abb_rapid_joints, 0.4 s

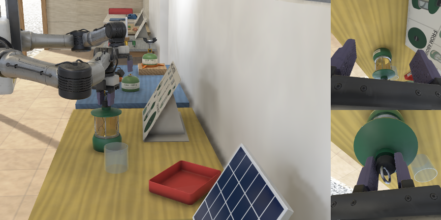R joints 82 50 -83 123 86 -93 -164, 429 -204 191, 0 0 -100, 83 -55 0, 30. L joints 82 28 -72 100 86 -97 131, 525 70 258, 4 -15 -99, 86 -49 11, 94. Torso joints 372. Base. Camera 231 -1813 643, 25 92 -29, 97 -26 1
T_ROB_R: MoveAbsJ [82.0,50.5,-83.0,123.1,86.2,-93.4,-164.2], vmax, fine, tool0;
T_ROB_R: g_MoveTo 30.4;
T_ROB_L: MoveAbsJ [82.4,27.6,-71.7,99.7,86.4,-96.8,130.6], vmax, fine, tool0;
T_ROB_L: g_MoveTo 94.0;
Set_torso [371.8];
Set_base [0.0,0.0,0.0];

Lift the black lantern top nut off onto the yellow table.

T_ROB_R: MoveAbsJ [84.4,50.7,-81.0,120.5,89.4,-95.8,-162.3], vmax, fine, tool0;
T_ROB_R: g_MoveTo 16.9;
Set_base [0.0,0.1,0.0];
